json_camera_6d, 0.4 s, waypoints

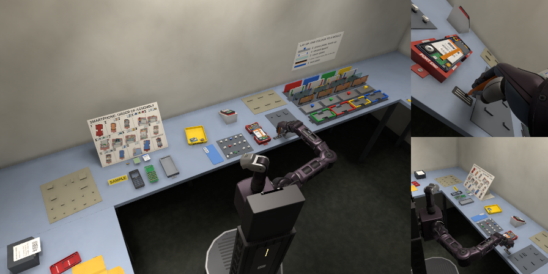R 487 -32 1997, -2 56 83, -44 -75 50, 0, tips 13 33 104, 21 47 106, 5 44 105, -9 36 47, -18 35 43. Base. Camera 2276, 1 -70 -72
{"arm": {"position": [0.487, -0.032, 1.997], "rotation": [-0.900, 0.352, -0.259, -0.436, -0.750, 0.497], "gripper": 0.000, "thumb": [0.013, 0.033, 0.104], "index": [0.021, 0.047, 0.106], "middle": [0.005, 0.044, 0.105], "ring": [-0.009, 0.036, 0.047], "little": [-0.018, 0.035, 0.043]}, "base": [0.000, 0.000, 0.000]}

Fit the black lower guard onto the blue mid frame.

{"arm": {"position": [0.485, -0.023, 2.006], "rotation": [-0.900, 0.352, -0.259, -0.436, -0.750, 0.497], "gripper": 0.000, "thumb": [0.013, 0.043, 0.100], "index": [0.019, 0.039, 0.103], "middle": [0.005, 0.040, 0.103], "ring": [-0.008, 0.036, 0.047], "little": [-0.018, 0.035, 0.043]}, "base": [0.000, 0.000, 0.000]}
